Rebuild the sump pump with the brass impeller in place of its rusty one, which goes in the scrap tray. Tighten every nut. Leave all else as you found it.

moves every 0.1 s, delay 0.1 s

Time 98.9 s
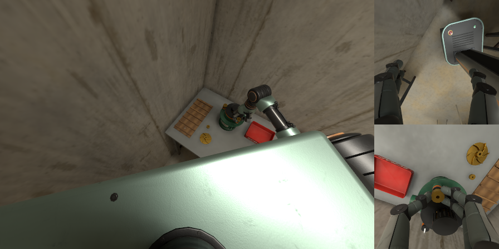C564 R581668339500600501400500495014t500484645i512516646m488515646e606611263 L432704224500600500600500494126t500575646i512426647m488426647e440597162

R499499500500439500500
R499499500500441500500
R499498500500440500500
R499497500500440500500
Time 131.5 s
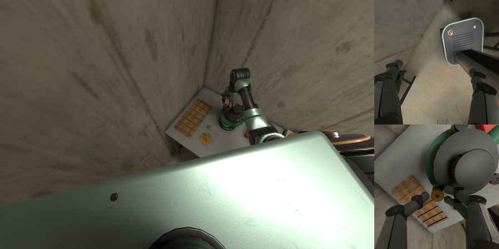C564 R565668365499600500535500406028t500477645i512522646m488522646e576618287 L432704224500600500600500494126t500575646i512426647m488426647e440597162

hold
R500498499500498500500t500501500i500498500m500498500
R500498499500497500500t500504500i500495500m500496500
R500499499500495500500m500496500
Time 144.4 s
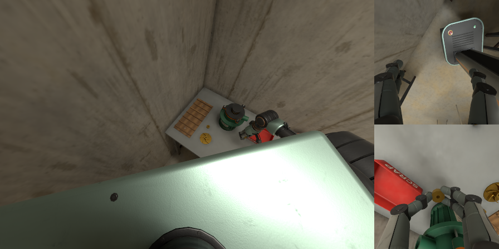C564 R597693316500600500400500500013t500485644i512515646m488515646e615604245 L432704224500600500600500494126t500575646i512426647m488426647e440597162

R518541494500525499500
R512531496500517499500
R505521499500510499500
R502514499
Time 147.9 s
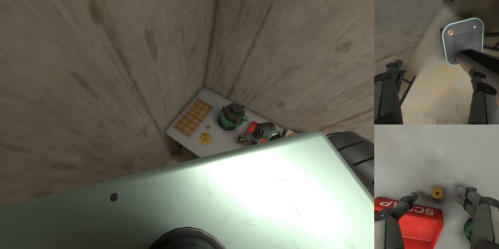C564 R604707313500600500406500533074t500453645i512545646m488545647e611608245 L432704224500600500600500494126t500575646i512426647m488426647e440597162

R482470491500508500500
R476461492500510500500
R472454496500511500500
R469449503500513500500
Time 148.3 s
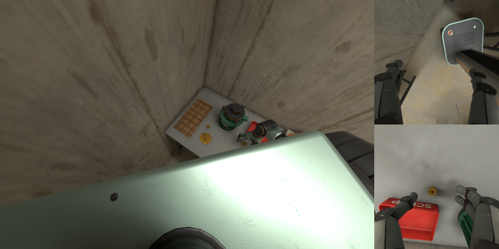C564 R596694310501600501410500544074t500453645i512545646m488545647e618600242 L432704224500600500600500494126t500575646i512426647m488426647e440597162

R469447512500514500500
R471449519499514501500
R474451528499513501500
R476454535499513500500
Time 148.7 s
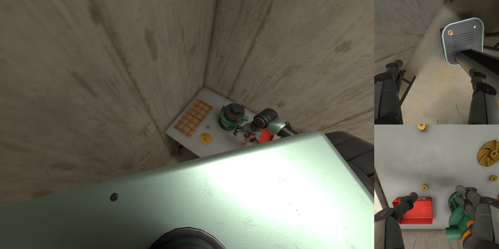C564 R584673316500600500420500560074t500453645i512545646m488545647e621596250 L432704224500600500600500494126t500575646i512426647m488426647e440597162

R479458542500513500500
R483463547500514500500
R490472552500514500500
R496482554500513500500
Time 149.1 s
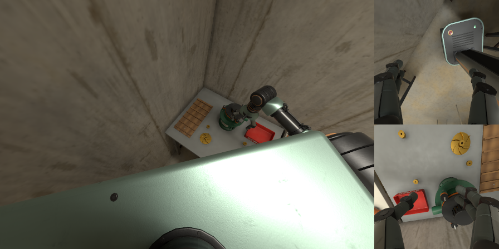C564 R577656334500600500433500574074t500453645i512545646m488545647e609608265 L432704224500600500600500494126t500575646i512426647m488426647e440597162

R503496550500511500500
R509508542500509500500
R511514529501506499500
R510513519501504499500
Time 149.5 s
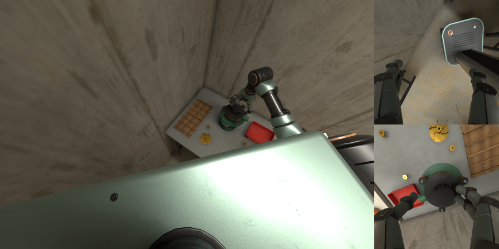C564 R579656352500600499445501584074t500453645i512545646m488545647e598612278 L432704224500600500600500494126t500575646i512426647m488426647e440597162

R506507508
R503502502
R500499499501500500500
R500499499
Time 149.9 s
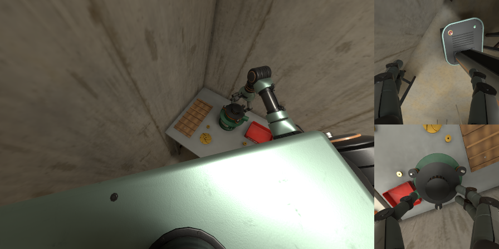C564 R581659356501600499447501585074t500453645i512545646m488545647e596612280 L432704224500600500600500494126t500575646i512426647m488426647e440597162

hold
R499501500
R498507499
R496514499
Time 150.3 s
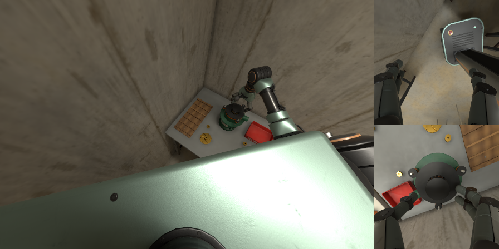C564 R581659356500600500447500585074t500453645i512545646m488545647e596612279 L432704224500600500600500494126t500575646i512426647m488426647e440597162

R497519499
R498520499
R500512499
R500504499
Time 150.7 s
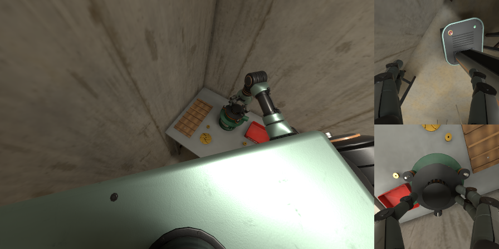C564 R580666356500600500447500585074t500453645i512545646m488545647e593615278 L432704224500600500600500494126t500575646i512426647m488426647e440597162

hold
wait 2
Rt500505500i500496500m500496500
Rt500513500i500488500m500488500
Ri500488500m500488500
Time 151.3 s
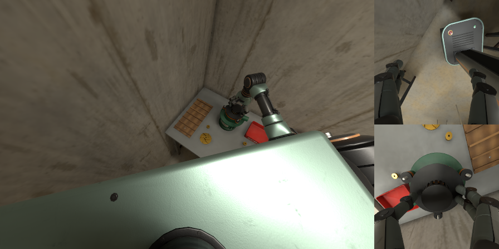C564 R580667356500600500447500585071t500456645i512544646m488543647e593615278 L432704224500600500600500494126t500575646i512426647m488426647e440597162

Rt500511500i500488500m500489500
Rt500510498i500492499m500492499
Rt500527492i500481495m500480495
Rt500542482i500469490m500468490
Rt500543480i500467489m500465488
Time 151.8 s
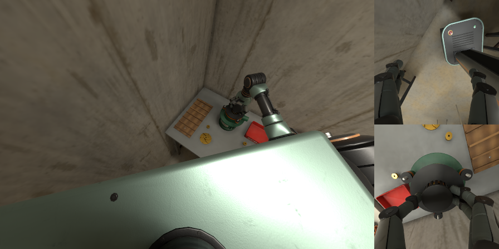C564 R580667356500600500447500585051t500466645i512533646m488534646e593615278 L432704224500600500600500494126t500575646i512426647m488426647e440597162

R500497500t500545478i500464487m500462486
R500488500t500543480i500465488m500463487
R500479499t500541481
R499478494500501500500i500466489m500464488
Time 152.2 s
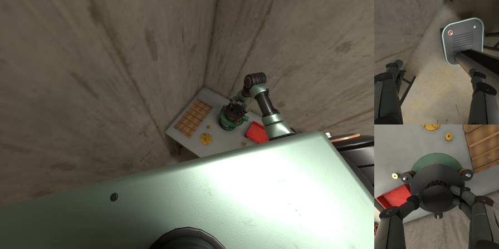C564 R580665356500600500447500585049t500468645i512533646m488534646e594614279 L432704224500600500600500494126t500575646i512426647m488426647e440597162

R497481486t500540482i500467489m500465488
R493484473500502500500
R489484461500503500500t500539483i500468490m500465489
R486487447500504500500
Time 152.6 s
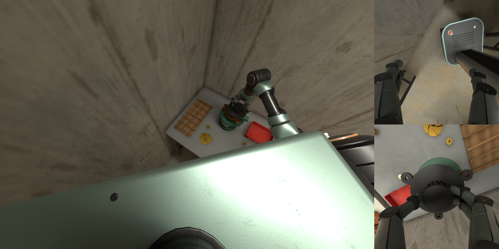C564 R578657349500600500449500586049t500468645i512533646m488534646e601612272 L432704224500600500600500494126t500575646i512426647m488426647e440597161

R484490440500504500500
R482498437500504500500
R481508437499504500500
R483525444499504501500
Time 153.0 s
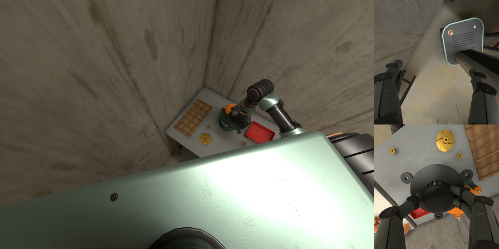C564 R572655329501600501453500588049t500468645i512533646m488534646e610608260 L432704224500600500600500494126t500575646i512426647m488426647e440597162

R486539454499505501500
R492551469499505500500
R497559481500504500500
R502564493500504500500
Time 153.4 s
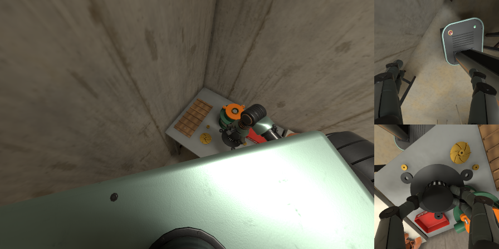C564 R567669310500600500459500591049t500468645i512533646m488534646e604613240 L432704224500600500600500494126t500575646i512426647m488426647e440597162

R505565500500504500500
R507557506500503500500
R507549507500503500500
R505536505
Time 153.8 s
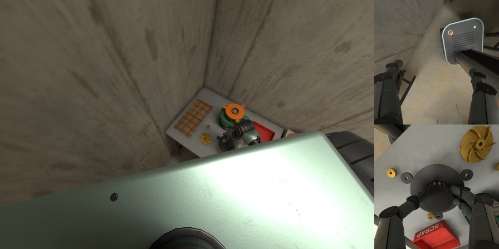C564 R569698309500600499465501594049t500468645i512533646m488534646e589620236 L432704224500600500600500494126t500575646i512426647m488426647e440597162

R503525503
R501517501
R500512500
R500506500
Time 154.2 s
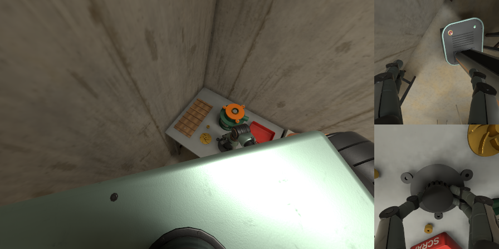C564 R570708310500600499466501594049t500468645i512533646m488534646e585622238 L432704224500600500600500494126t500575646i512426647m488426647e440597162

hold
hold
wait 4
R500499501
hold
